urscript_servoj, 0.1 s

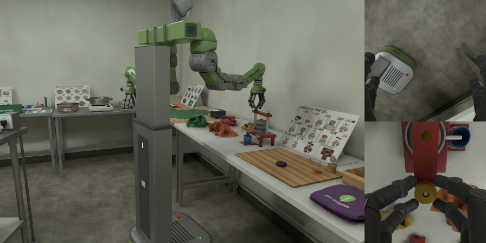R joints -15 50 23 37 124 142 -27, 662 -46 236, 0 0 -100, -97 24 0, 21, tips 18 -18 147, 18 18 146, -18 18 147, -18 -18 147. L joints 100 -11 79 49 109 160 -135, 5 618 200, 0 0 -100, 81 59 0, 126, tips 18 74 147, 18 -74 147, -18 -74 147, -18 74 147. Torso joints 754. Base. Camera -751 -1316 530, 52 82 -22, 85 -53 1
servoj([-0.2540, 0.8698, 0.4090, 0.6425, 2.1714, 2.4780, -0.4715]) # right
rq_move(214) # right
set_thumb([0.018, -0.018, 0.147]) # right
set_index([0.018, 0.018, 0.146]) # right
set_middle([-0.018, 0.018, 0.147]) # right
set_ring([-0.018, -0.018, 0.147]) # right
servoj([1.7521, -0.1875, 1.3751, 0.8568, 1.9084, 2.7947, -2.3513]) # left
rq_move(0) # left
set_thumb([0.018, 0.074, 0.147]) # left
set_index([0.018, -0.074, 0.147]) # left
set_middle([-0.018, -0.074, 0.147]) # left
set_ring([-0.018, 0.074, 0.147]) # left
set_torso([0.754])
set_base([0.000, 0.000, 0.0000])

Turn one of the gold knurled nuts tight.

servoj([-0.2558, 0.8517, 0.4842, 0.5609, 2.2081, 2.4287, -0.9213]) # right
set_thumb([0.018, -0.019, 0.147]) # right
set_base([0.000, 0.000, 0.0001])
